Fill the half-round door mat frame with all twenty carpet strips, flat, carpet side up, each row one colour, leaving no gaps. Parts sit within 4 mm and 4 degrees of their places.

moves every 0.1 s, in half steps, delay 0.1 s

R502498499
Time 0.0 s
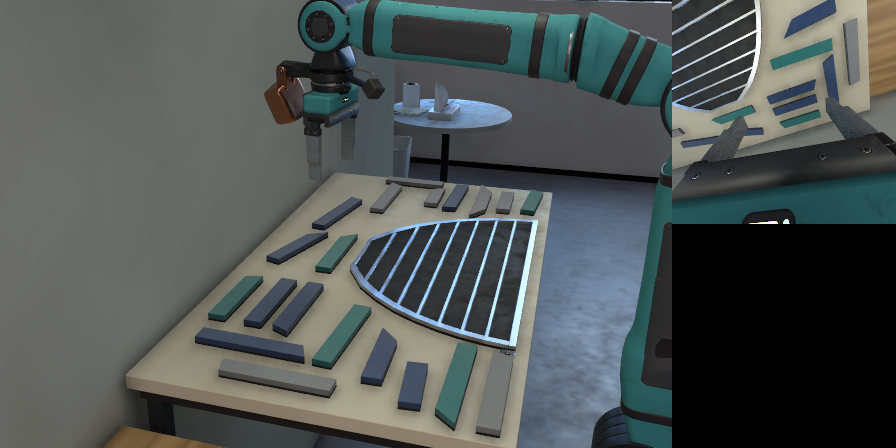C521 R497592547500600500456500410110

E509503
E530509
E553516
E562519
E549515
hold
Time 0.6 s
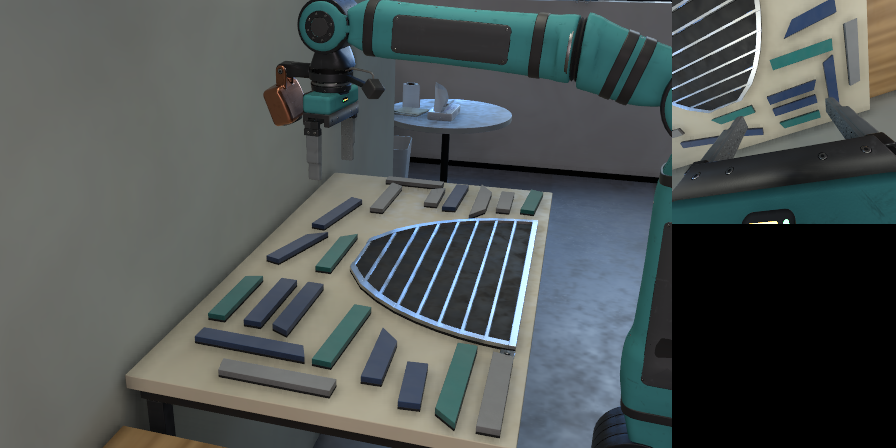C521 R497592547500600500456500410110

hold
hold
hold
hold
hold
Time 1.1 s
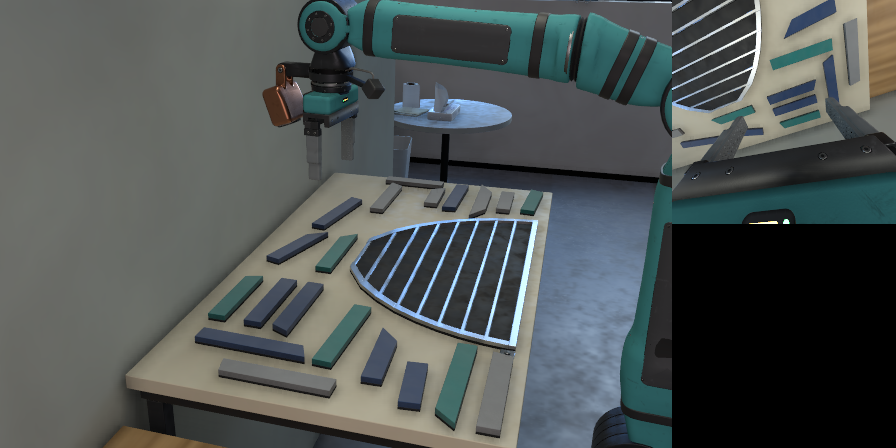C521 R497592547500600500456500410110

R506510490500510500460
R512524479500522500460
R522550460500540500460
R529570442500556500460
R536588431500568500476
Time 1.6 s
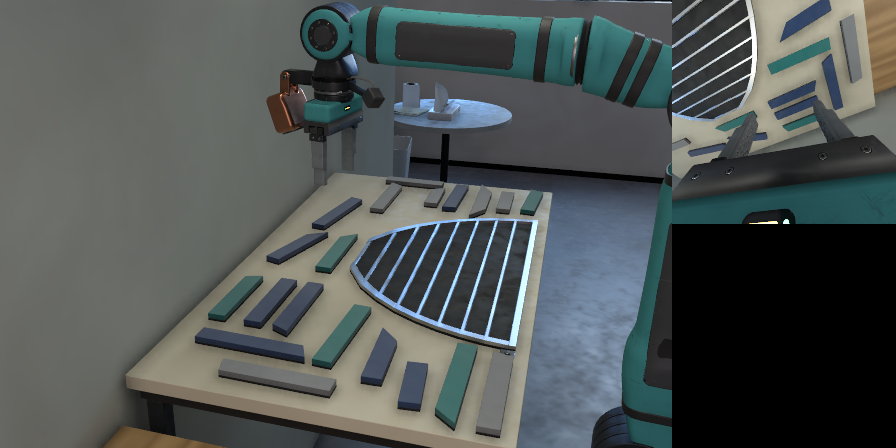C521 R499598543500600500442500419070

R537596425501574502500
R539602425501576501500
R537604425500576500500
R537606424499576502500
R537612425499576502500
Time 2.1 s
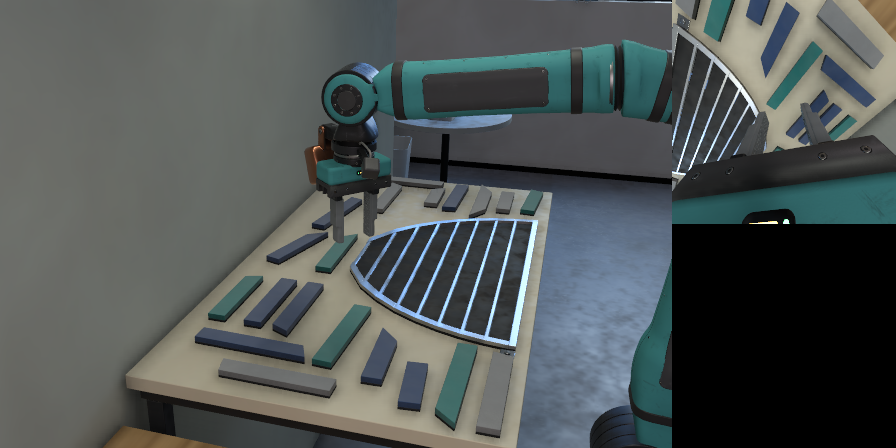C521 R507620526500600500407500463046

R538614428499574502500
R536616432498572500500
R531608440498560500500
R525594451500548500500
R516568468500532500500
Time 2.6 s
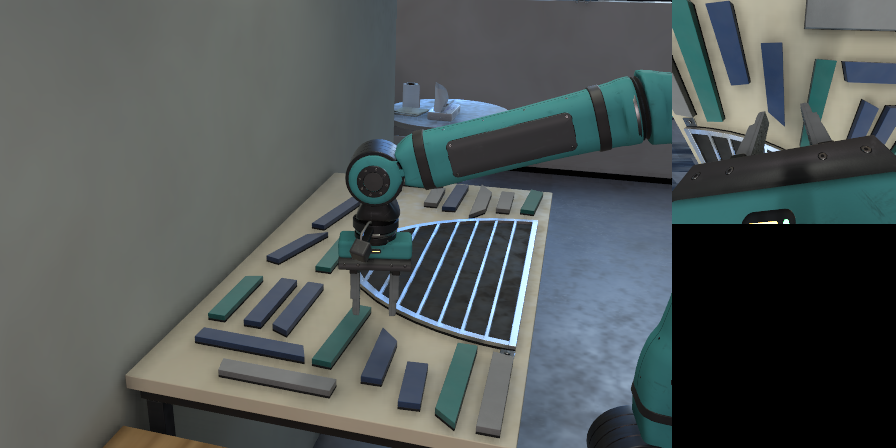C521 R515646511500600500401500516046

R511544482500520500500
R506522492
hold
hold
hold
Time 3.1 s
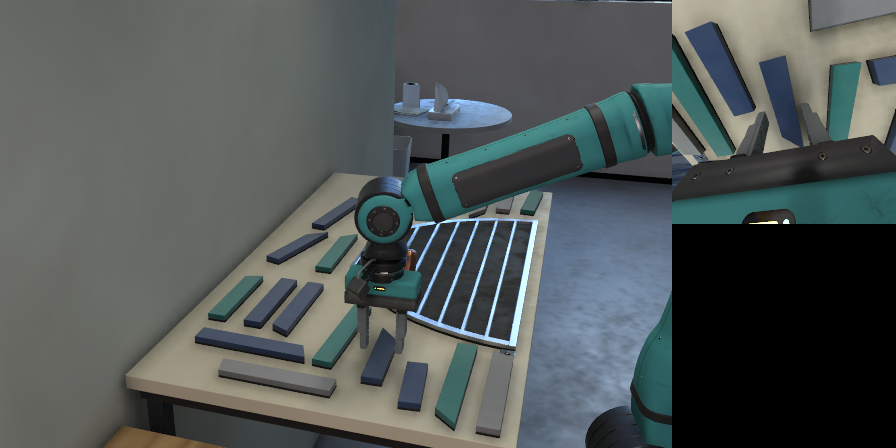C521 R516654508500600500404500528046

hold
hold
hold
hold
hold
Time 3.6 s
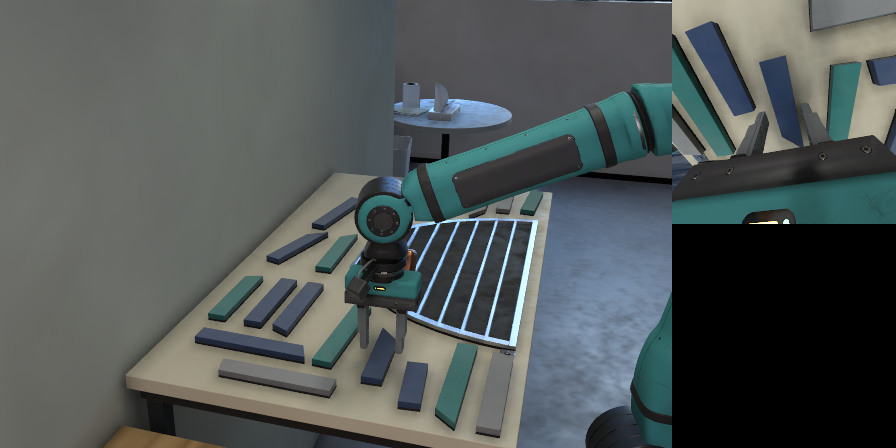C521 R516654508500600500404500528046

R502496499
hold
hold
hold
R500504500
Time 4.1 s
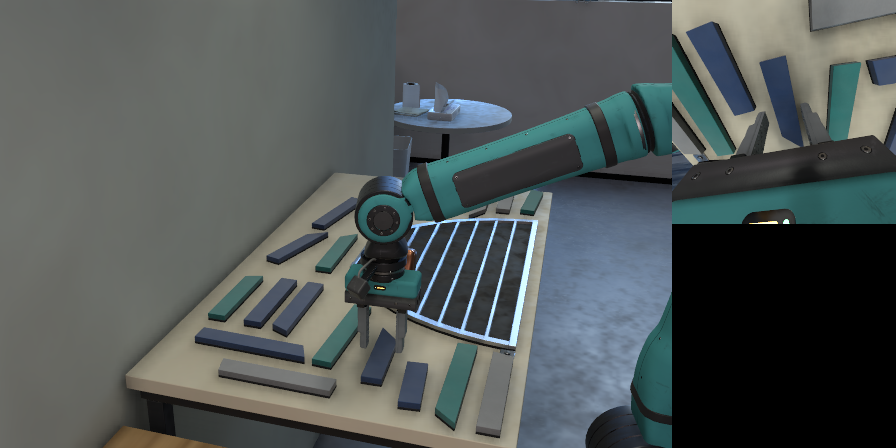C521 R516654508500600500404500528046

R500510500
R500514500
R500514500
R502512499
R502510499
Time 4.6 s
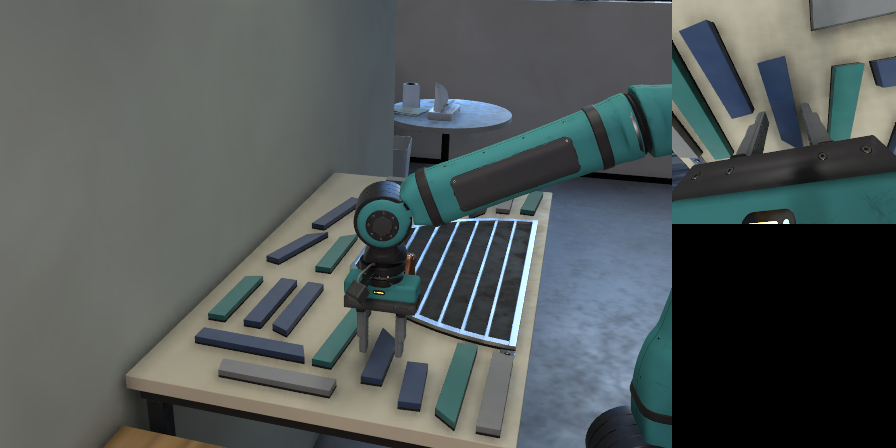C521 R516657508500600500404500528046

R502506499
R502504499
hold
R502500499500500500460
R502498499500500500460
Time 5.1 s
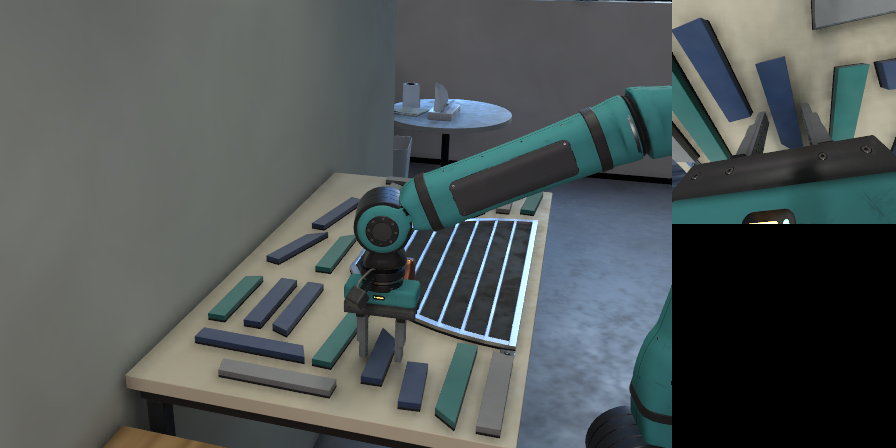C521 R516658508500600500404500528046

R502498499500500500462
hold
hold
hold
R502480499
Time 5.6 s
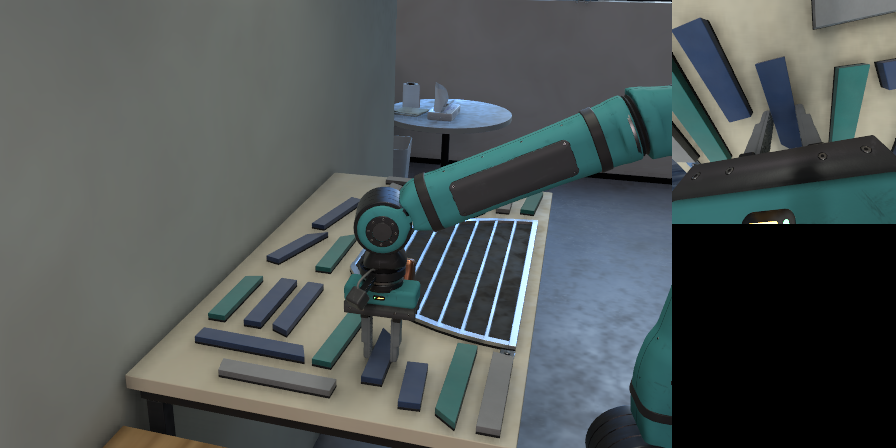C521 R516658508500600500404500528032

R501464502
R501450512500488500500
R504452528498470501500
R506460552500440500500
R506470576500416500500
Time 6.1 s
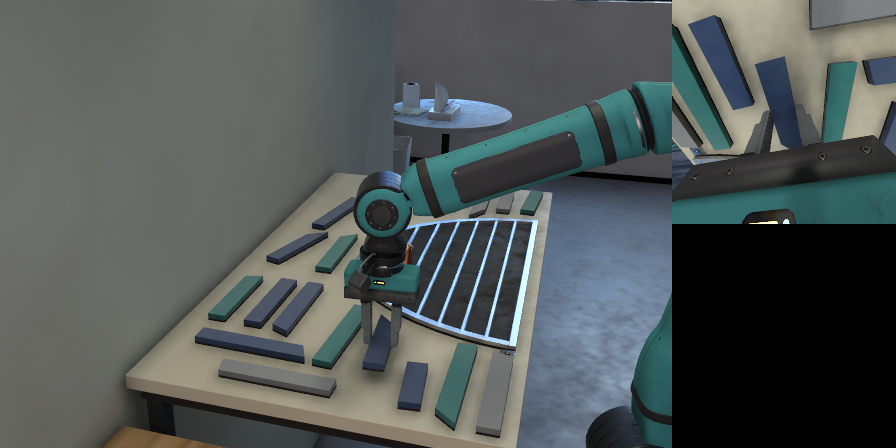C521 R516650511500600499401500517032

R506478590502400502500
R507486594500394502500
R508492595502392502500
R509496595502392501500
R509498596502394501500
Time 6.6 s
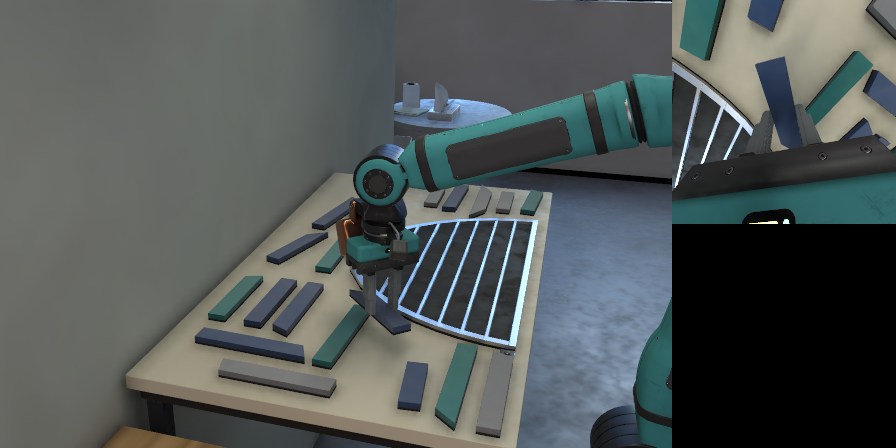C521 R517647531500600499418499443032

R509498596503394500500
R508500596503392500500
R507498596503392501500
R508498596501392502500
R508498596500390500500
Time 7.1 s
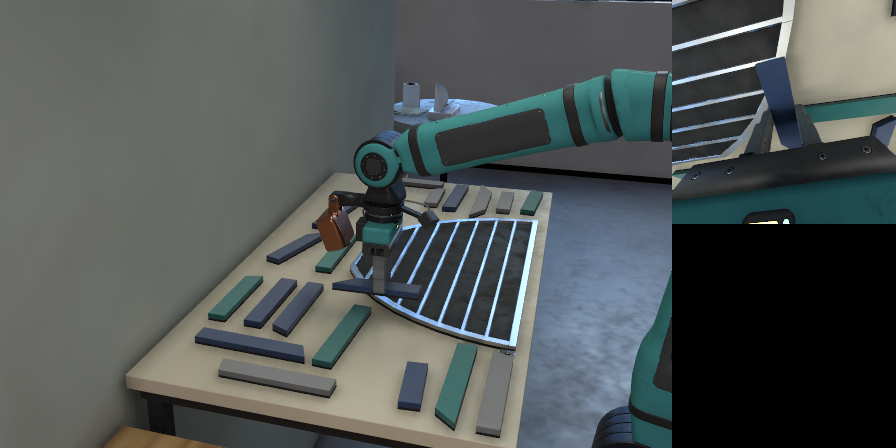C521 R519647552500600500487500401032

R508500598502388500500
R507500600502388500500
R509504597502390501500
R508506594500392500500
R507512583500402500500
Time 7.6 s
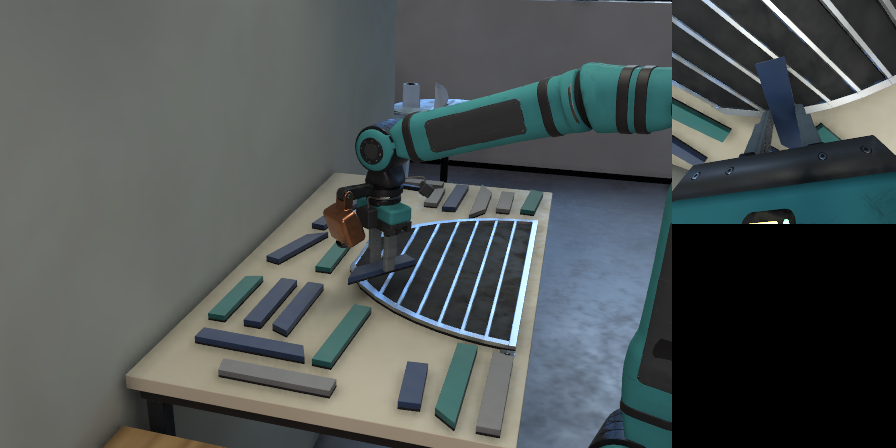C521 R520648574499600499567500426032

R505516569501420499500
R505514550503442501500
R504510529502464499500
R504504514500482500500
hold
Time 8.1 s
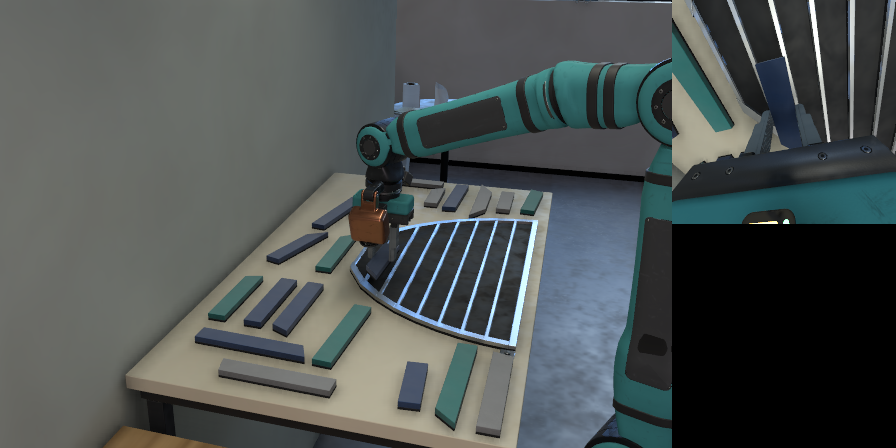C521 R521651587500600499595500468032

hold
hold
hold
hold
hold
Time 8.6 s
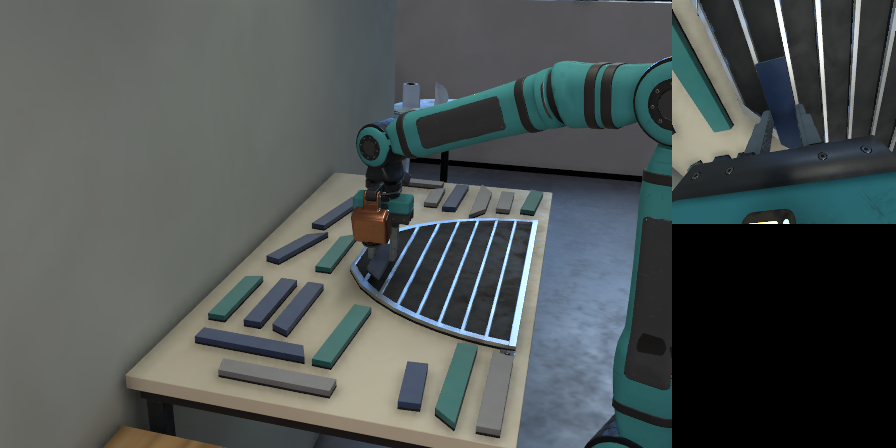C521 R521651587500600499595500469032

hold
hold
hold
R501498497
hold
